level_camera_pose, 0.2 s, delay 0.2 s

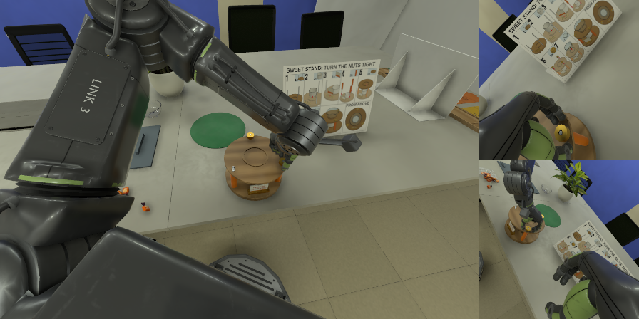R 437 166 191, 1 100 -3, -63 2 77, 36, tips 15 21 125, 23 72 125, 6 73 125, -10 40 66, -22 39 60. L 137 381 311, -1 100 -1, -16 -1 -99, 37, tips 15 -21 124, 24 -73 126, 7 -73 125, -10 -40 66, -22 -39 59. Base. Head 20 50. Camera 510, 0 77 64, 100 0 0
R609541298501600497437502577036t500500500i500500500m500500500r500500500l500500500 L534595328499600499484499401037t500500500i500500500m500500500r500500500l500500500 B500500500 E500500

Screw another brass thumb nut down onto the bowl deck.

R609541298501600497437503577036r500500499 L534596328499600498551499414037t501500500
